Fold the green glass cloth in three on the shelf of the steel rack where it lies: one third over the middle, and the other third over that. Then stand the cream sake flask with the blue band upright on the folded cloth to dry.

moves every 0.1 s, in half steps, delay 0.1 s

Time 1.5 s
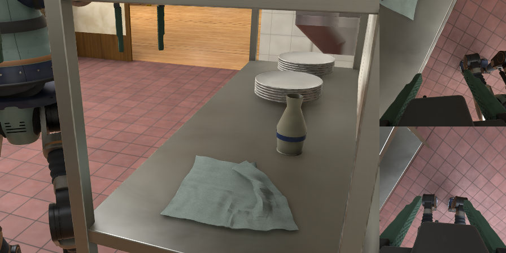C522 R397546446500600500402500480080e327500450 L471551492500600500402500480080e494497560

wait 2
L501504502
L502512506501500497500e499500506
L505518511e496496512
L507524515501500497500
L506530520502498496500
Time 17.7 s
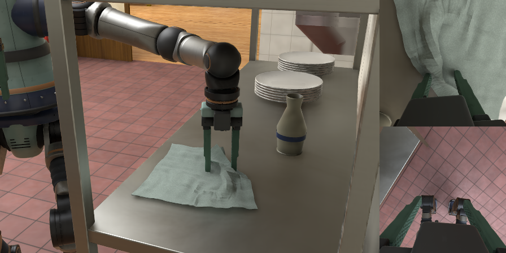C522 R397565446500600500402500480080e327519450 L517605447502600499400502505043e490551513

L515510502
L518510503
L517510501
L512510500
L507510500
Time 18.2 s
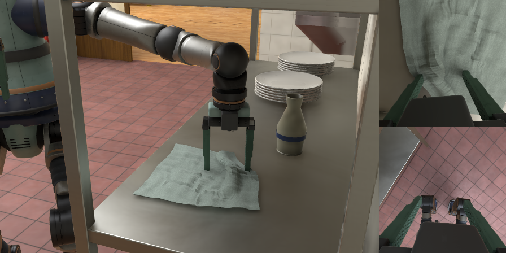C522 R397565446500600500402500480080e327519450 L521605447501600499400501504080e490550511

hold
L504510502
hold
hold
L504496502
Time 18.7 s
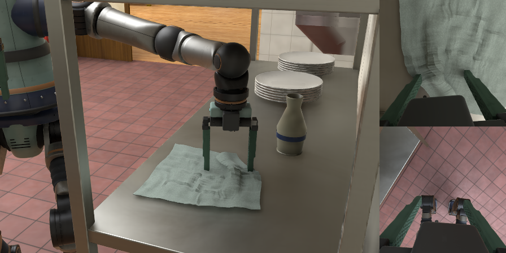C522 R397565446500600500402500480080e327519450 L521605447501600499400501505080e489550511

L502484503
L500472514
L497468528
L496478538
L493488538
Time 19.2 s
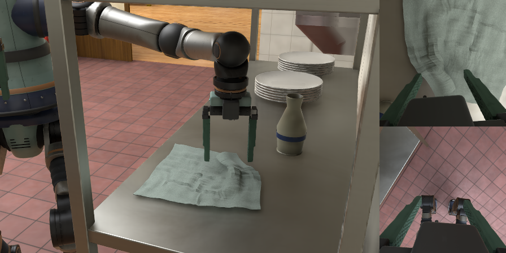C522 R397565446500600500402500480080e327519450 L521599452501600500400501505080e493549517

L496496524
L498498508
hold
hold
L500502500500502500462
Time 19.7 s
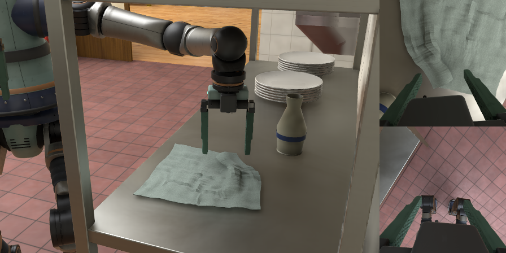C522 R397565446500600500402500480080e327519450 L520599455501600500400501505080e494549521

L497504499500506500500
L496508500499508498500
L496514500
L498520501
L500522500
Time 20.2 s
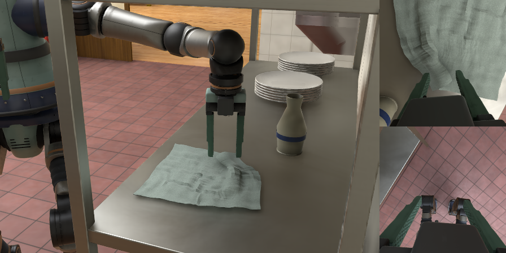C522 R397565446500600500402500480080e327519450 L519602455502600499400502509042e494550522

L502522499
L502520499
L500516500
L498510501
L500510500
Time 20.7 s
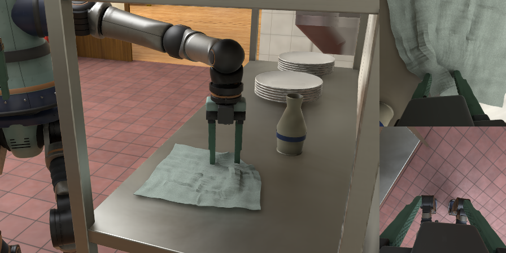C522 R397565446500600500402500480080e327519450 L520605455502600499400502509042e494551522

hold
hold
L507510500502500499538
L516510499
L519510500
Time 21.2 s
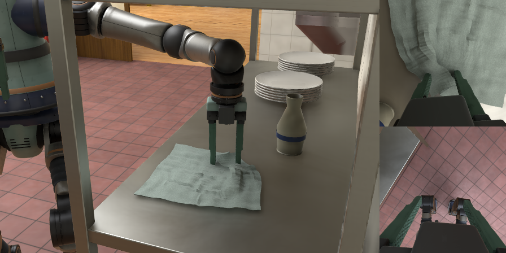C522 R397565446500600500402500480080e327519450 L521605455502600499400502508052e493551521

L516510499
L513510499
L509510499
hold
L503510501502500499500
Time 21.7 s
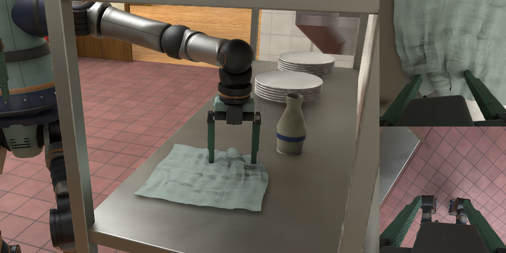C522 R397565446500600500402500480080e327519450 L524605455501600499400501509080e493551519

hold
hold
hold
L503492501
L503474501
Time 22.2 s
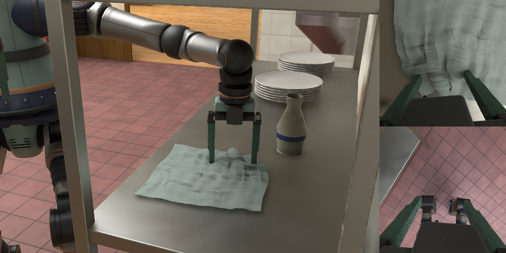C522 R397565446500600500402500480080e327519450 L524605455501600500400501509080e493550519

L506462501499492498500
L511462502497484499500
L512476504497474499500
L511488502497468499500
L509494503497466499500
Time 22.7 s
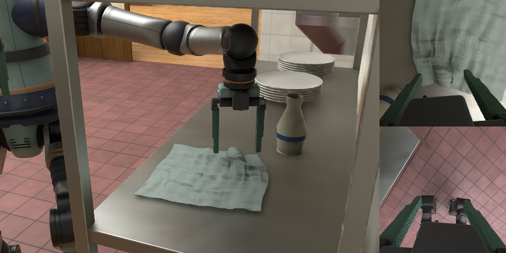C522 R397565446500600500402500480080e327519450 L527597456502600498400502491080e493548519

L509496503496468500500
L512496504496468500500
L514496503497466499500
L513498501497468499500
L511498502497470499500
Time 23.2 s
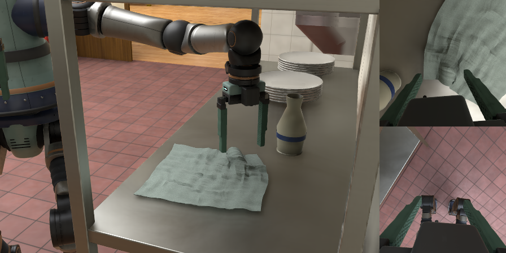C522 R397565446500600500402500480080e327519450 L530596456503600496407501464080e494548520

L510498505497474499500
L509498503497478499500
L506500501498484501500
L503500501500488500500
L502500499
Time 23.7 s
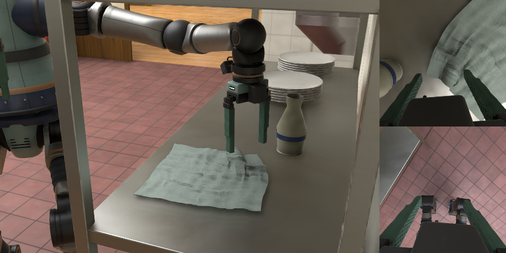C522 R397565446500600500402500480080e327519450 L532596457504600494417500445080e494548521

hold
hold
hold
L503502505501492502468
L505504508502482503500
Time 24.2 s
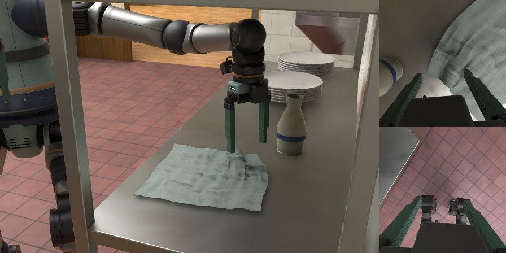C522 R397565446500600500402500480080e327519450 L532596457504600495418500442079e494548521

L509508511503474505500
L510508512505470504500
L510506512505472504500
L509506511504476502500
L508506509502480503500
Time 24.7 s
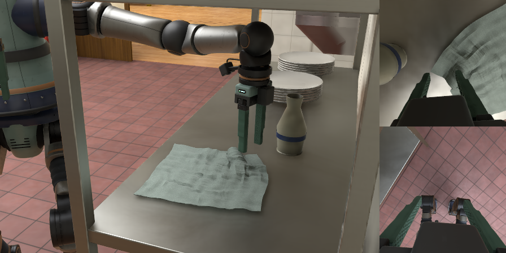C522 R397565446500600500402500480080e327519450 L535598460501600499435500424048e493548518

L506504506501486502500
L502502503501492502500
hold
hold
L502502499
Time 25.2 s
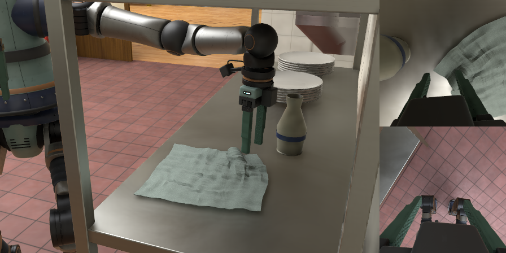C522 R397565446500600500402500480080e327519450 L536598461499600499440499420048e493548517

L501516497
L498532494498502501500
L498538494
L499532498498500501500
L500522500
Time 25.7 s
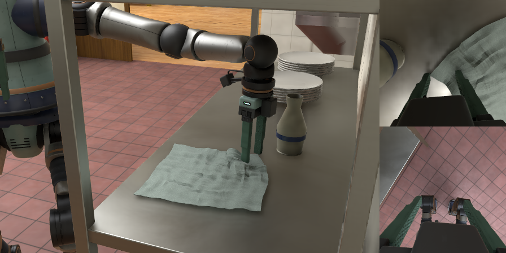C522 R397565446500600500402500480080e327519450 L536605460499600499440498420048e492550517

L500516500
L500514500
L500510500
hold
hold
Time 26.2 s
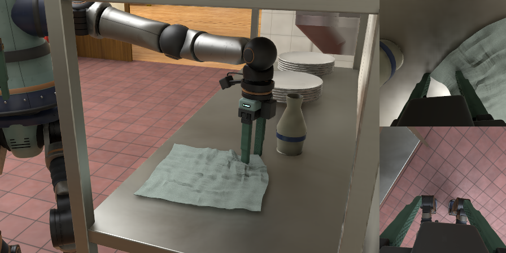C522 R397565446500600500402500480080e327519450 L536605460499600499440498420048e492550517

L497510495498500501490
L491508489498500501490
L488508484500500500490
L486508483501502502490
L488508484499502503490
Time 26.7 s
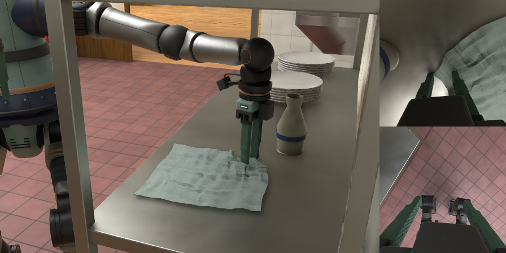C522 R397565446500600500402500480080e327519450 L534605457500600498440499420029e491550515

L489508486499500503490
L493508493500500500490
L496508498500500500491
L498508501501500502493
L498508501501500502495
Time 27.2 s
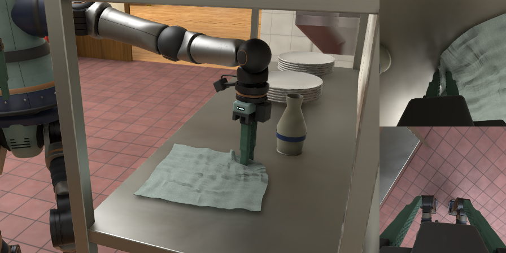C522 R397565446500600500402500480080e327519450 L532605455499600498440498420005e491551514

hold
hold
L503498501500506500500
L506490498499516498500
L509484496497524495500
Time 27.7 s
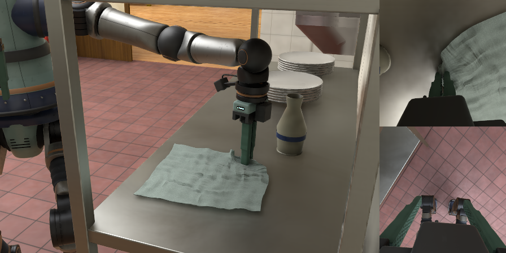C522 R397565446500600500402500480080e327519450 L533604455500600497435498424003e491550514

L513480494494530494500
L515484493493534493500
L513490491493534493500
L512494492496530493500
L513494494497526495500
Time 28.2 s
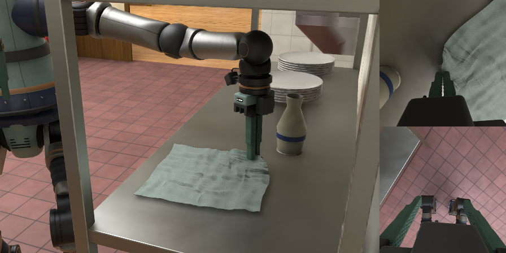C522 R397565446500600500402500480080e327519450 L536601454504600492418499443003e492549516

L510496494495522496500
L507498496496516498500
L504500500499508498500
hold
L500500500
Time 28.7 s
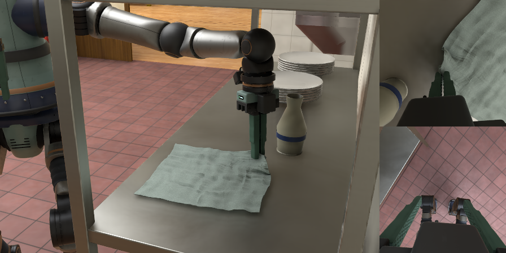C522 R397565446500600500402500480080e327519450 L538600453506599489410500456003e492549516

hold
hold
hold
hold
hold
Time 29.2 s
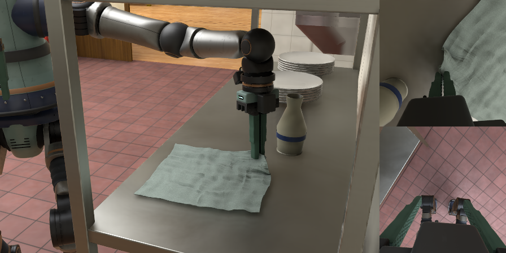C522 R397565446500600500402500480080e327519450 L538600453506599489410501456003e492549516

hold
hold
hold
hold
hold
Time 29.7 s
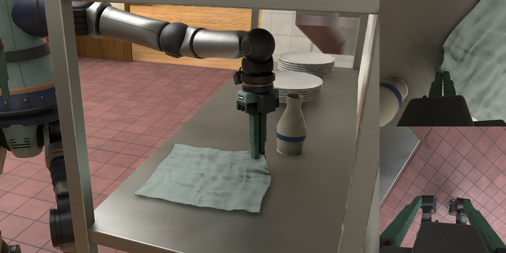C522 R397565446500600500402500480080e327519450 L538600453506599489410500456003e492549516

L491498497507514496500
L481496496512528492500
L477496493515532490500
L480496494514532489500
L478494492512534490500
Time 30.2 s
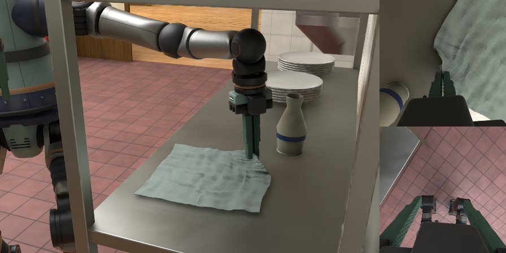C522 R397565446500600500402500480080e327519450 L533599451511599497403510477003e491549514

L479490492512532490500
L474484488508532490500
L470480486502534489500
L468480487500536488500
L464482485498536489500
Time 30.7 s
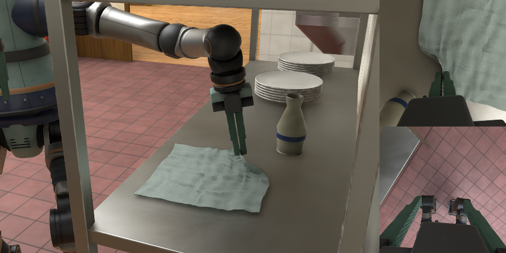C522 R397565446500600500402500480080e327519450 L526595448522598498403522510003e492549517

L464488488497536492500
L465494494498536494500
L467498497498536494500e511494528
L468498499497536495500
L469498501497536495500
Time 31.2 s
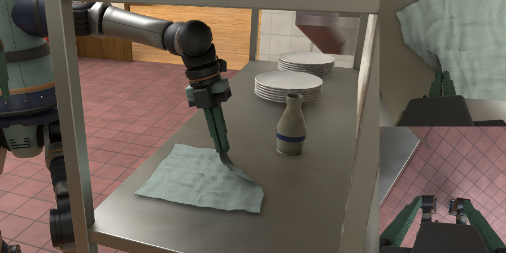C522 R397565446500600500402500480080e327519450 L516593447526596488413529541003e495549524

L471500502498536497500
L472502508499536498500
L473502517499536498500
L477506531500538500500
L482512542498538501500
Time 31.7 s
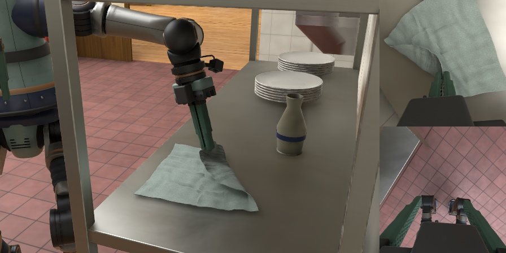C522 R397565446500600500402500480080e327519450 L508594451522595478433531567003e497547534

L495522548498536501500
L506530546500532500500
L514532536501522502500
L516530525501514502500
L511518514500506500500
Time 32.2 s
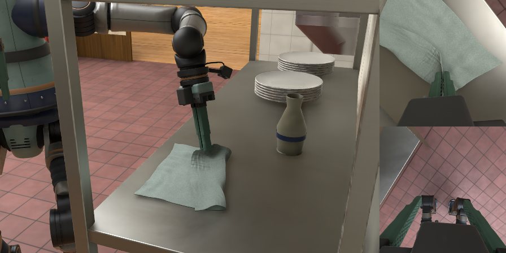C522 R397565446500600500402500480080e327519450 L510601461516595473451531581003e498541548

hold
hold
hold
L499486498500500500540
L499470498500500500540
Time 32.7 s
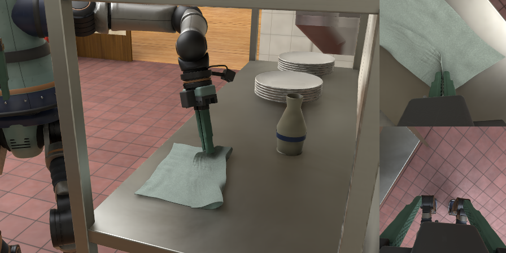C522 R397565446500600500402500480080e327519450 L510601462516595473451531582005e498541549

L493458493501494502540
L489456486502488503536
L484470482503478505500
L482486479502468506500
L479498475502464506500
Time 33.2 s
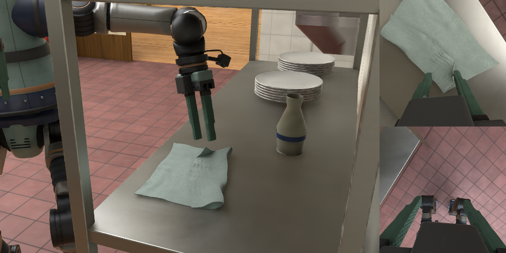C522 R397565446500600500402500480080e327519450 L507592458516596477438528574050e498544543

L478500474503464508500
L476500473503464508500
L474500471503464508500
L474500471503464508500
L474502471503464508500
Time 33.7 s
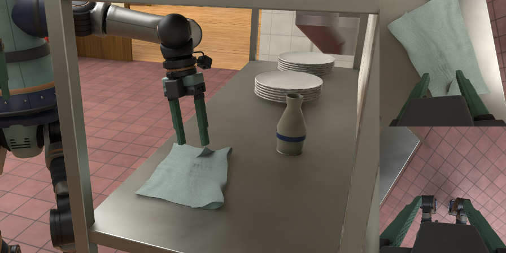C522 R397565446500600500402500480080e327519450 L500592451516598485416521549050e496549529

L476502473502464506500
L476502473502464506500
L474502471501464509500e485502455
L473504470501464509500
L472504468503466508500
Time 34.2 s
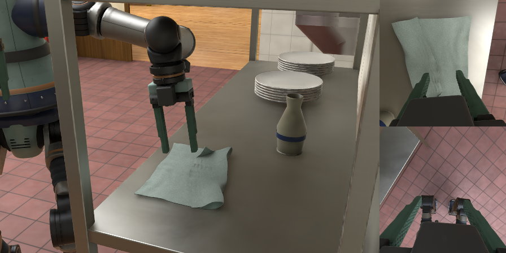C522 R397565446500600500402500480080e327519450 L494593443512599491403514518050e492551517

L470506467503466508500
L468508466502464506500
L468510466502464506500
L467510464503464508500
L468510466503466508500
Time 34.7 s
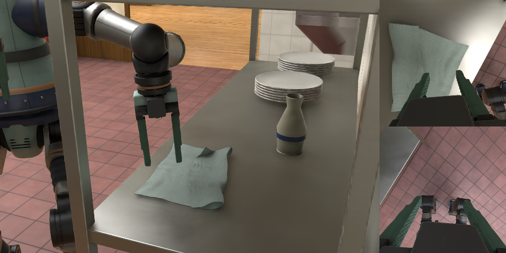C522 R397565446500600500402500480080e327519450 L485595434507600497401507485050e485553504

L471510466503466508500
L472508468502468506500
L474506471502472506500
L477506475500476504500
L483506480500480504500
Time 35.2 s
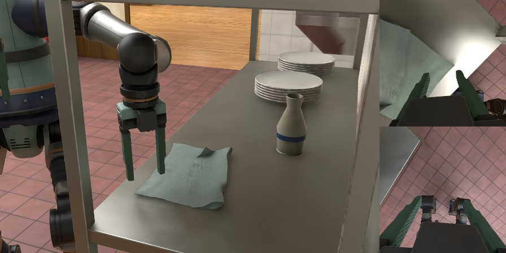C522 R397565446500600500402500480080e327519450 L478597425501600500409501458050e477553495

L489504486499486503500
hold
L499500498500498500500
hold
hold
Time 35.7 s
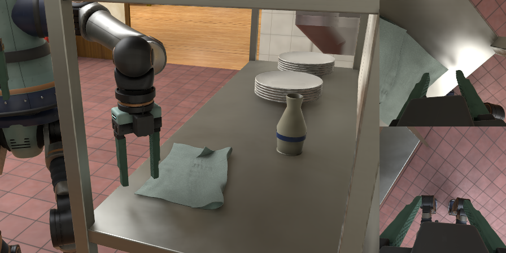C522 R397565446500600500402500480080e327519450 L477598423500600500412500452050e475553493

L500502500
L507518503501500497500
L512534507501498497500
L510538505
L506534501
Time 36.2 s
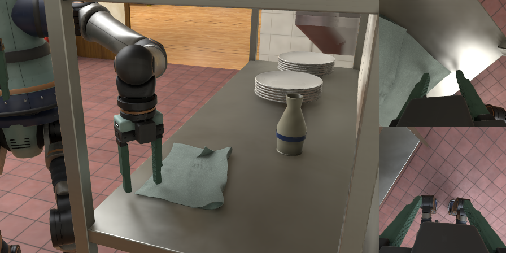C522 R397565446500600500402500480080e327519450 L478603424501600501413501451050e476556494

L500524500
L500516500
hold
L501512502
hold
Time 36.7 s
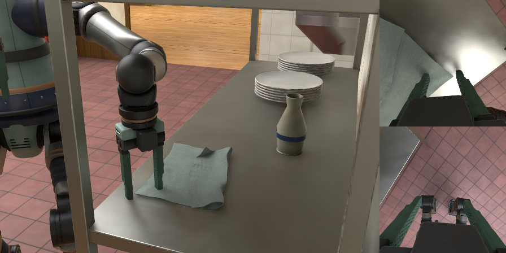C522 R397565446500600500402500480080e327519450 L479605424502600500413502451050e476556494

hold
L506510506502500499460
L514510510502500499460
L520508513502498499460
L520508513503498501490
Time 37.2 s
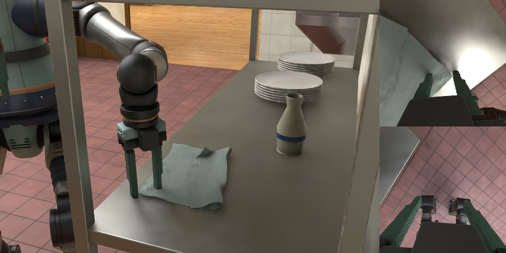C522 R397565446500600500402500480080e327519450 L481605425503600501413503451029e477556495

L516508511501500502490
L516508511500500500490
L512508507500500500490
L505508504503500501491
L501508502503500501494
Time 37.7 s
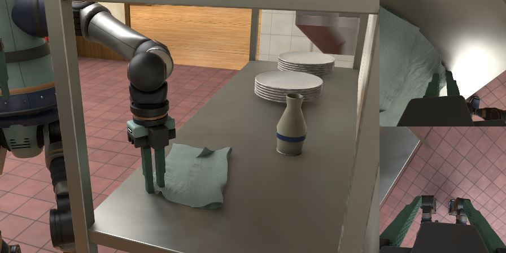C522 R397565446500600500402500480080e327519450 L484605427503600501413503451007e478556497

hold
hold
L504502502497512502500
L508494505492522503500
L512484507490530499500
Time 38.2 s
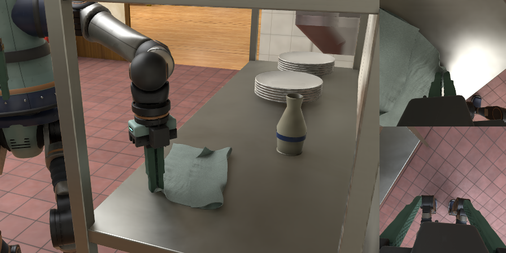C522 R397565446500600500402500480080e327519450 L485605428502600499409501458004e480557499

L513476506492536495500
L516476506494536494500
L519478507494536494500
L525478513494536494500
L530476514495536492500
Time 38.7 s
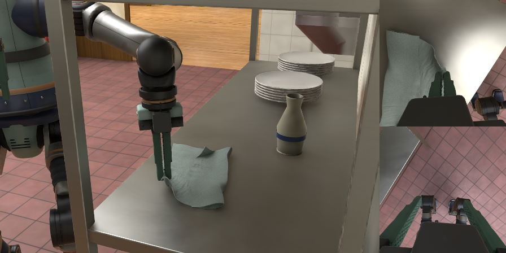C522 R397565446500600500402500480080e327519450 L489599430505599491401504490004e485555505

L534478516495536492500
L539480516496538493500
L540486515497538492500
L537490510499536491500
L532496506499536491500
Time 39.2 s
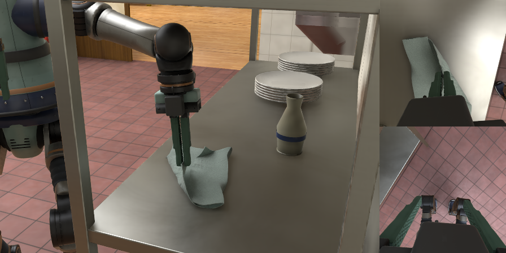C522 R397565446500600500402500480080e327519450 L499594434509598485404512524004e489552511

L532500501500536493500
L533502500500536493500
L532500498500538493500
L531500492502538492500
L528504484503536493500
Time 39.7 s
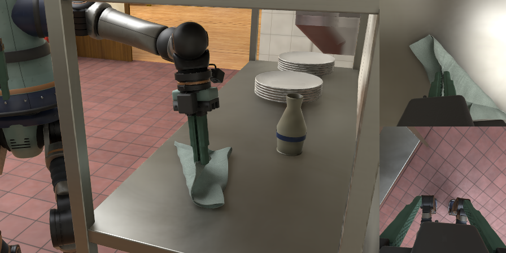C522 R397565446500600500402500480080e327519450 L507594434510598482416518552004e490551513

L526508469503538493500
L521512458505538492500
L505520452505536492500
L493530452503532493500
L487534461501524494500
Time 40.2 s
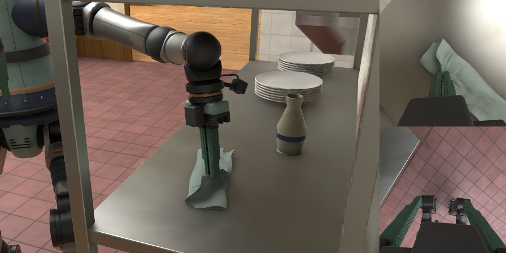C522 R397565446500600500402500480080e327519450 L511598423511598482442520579004e483549500

L484532472501516497500
L491520487
hold
hold
hold
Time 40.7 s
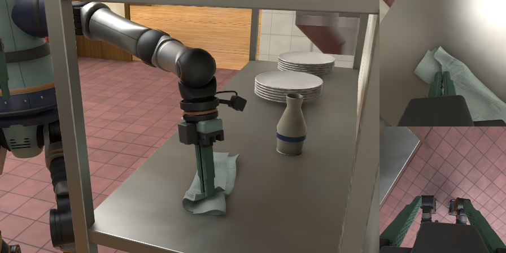C522 R397565446500600500402500480080e327519450 L510603419511598482448521583004e480550497

L500486500500500500535
L498468501
L501456509500494500500
L504456517501486502500
L507470522500478504500
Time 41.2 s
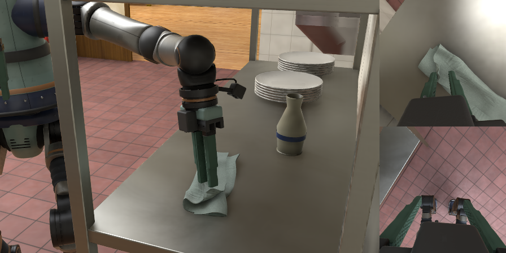C522 R397565446500600500402500480080e327519450 L510595421511598483444520580031e482547498

L505486523500470504500e515492519
L507496529502464503500
L506498532502462503500
L507500533502462506500
L507500533502464506500
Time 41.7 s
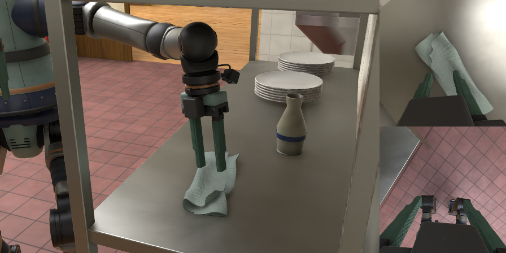C522 R397565446500600500402500480080e327519450 L511593428512598487423518561039e485547502

L507498533500464504500
L507498533500464504500
L507500533502464506500
L507498533502464506500
L505500534503464505500
